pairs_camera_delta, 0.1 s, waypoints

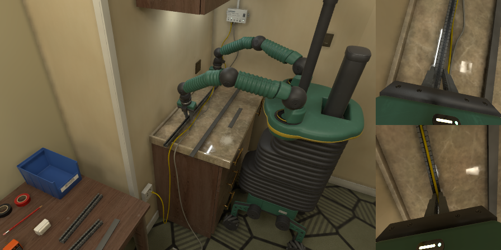R 212 -306 1967, -4 81 59, 91 27 -32, 6. L 8 -54 1629, 12 58 81, 90 28 -33, 24. Base. Camera 999, 1 -80 -60

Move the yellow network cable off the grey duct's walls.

R: position x=+8 y=-62 z=-20 rotation rx=+0.4 ry=+0.0 rz=+0.2 grip=-6 | L: position x=+0 y=+0 z=-1 rotation rx=-0.1 ry=+0.1 rz=+0.1 grip=-9 | base forward=+0 left=+1 turn_left=+0.0
